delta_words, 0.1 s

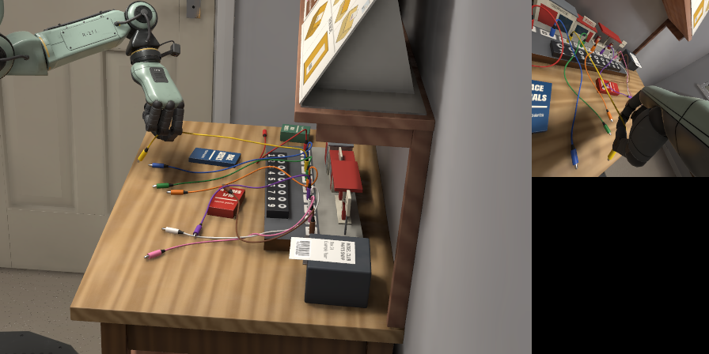R -189 772 1747, -13 98 -12, 58 -2 -81, 0, tips 22 48 129, 27 61 130, 8 54 76, -13 52 68. Camera 866, 2 44 90, 100 -5 0

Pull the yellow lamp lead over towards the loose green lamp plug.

R right 13 down 43 away 11 tipaway 1 cw 1t501506497i500494497m500500500r500500500
